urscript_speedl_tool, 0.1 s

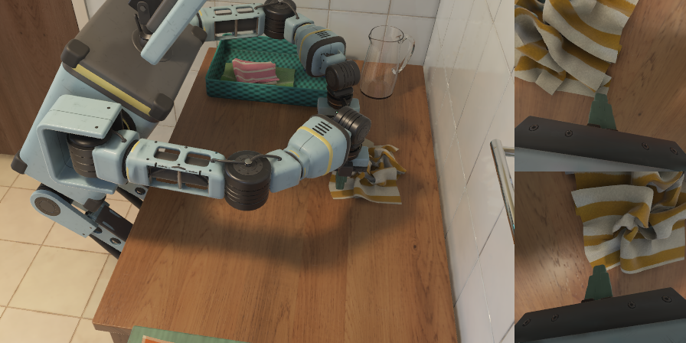R 220 980 961, -1 100 6, 100 1 -5, 0. L 225 980 1154, 0 100 0, -100 0 4, 0. Base. Camera 1021, 0 70 72, 100 0 0

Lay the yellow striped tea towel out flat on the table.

speedl(in_tool([-0.003, 0.002, 0.089, 0.01, 0.01, -0.03]), a=5) # right
rq_move(255) # right
speedl(in_tool([-0.003, -0.003, 0.084, 0.00, 0.00, 0.00]), a=5) # left
rq_move(255) # left
set_base([0.000, 0.000, 0.00])
